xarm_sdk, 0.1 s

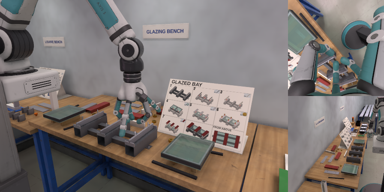R 219 -419 212, 0 0 -100, 0 100 0, 25, tips 0 -21 133, 113 -37 129, 12 16 133, -12 16 133, -113 -37 129. Base. Camera -314 -810 512, 80 52 -30, 54 -84 -2
arm.set_servo_cartesian([219.0, -419.1, 212.2, 179.9, 0.0, -180.0])
arm.set_gripper_position(133)
arm.move_thumb(0.0, -20.5, 132.8)
arm.move_index(113.3, -36.7, 128.6)
arm.move_middle(11.9, 16.5, 132.6)
arm.move_ring(-11.9, 16.5, 132.6)
arm.move_little(-113.3, -36.7, 128.6)
base.move(0.0, 0.0, 0.0)

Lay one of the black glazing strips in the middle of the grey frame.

arm.set_servo_cartesian([219.2, -419.4, 186.0, 180.0, 0.0, -180.0])
arm.set_gripper_position(134)
arm.move_thumb(0.0, -20.7, 132.3)
arm.move_index(112.6, -36.6, 128.8)
arm.move_middle(11.9, 16.0, 132.4)
arm.move_ring(-11.9, 16.0, 132.4)
arm.move_little(-112.6, -36.6, 128.8)
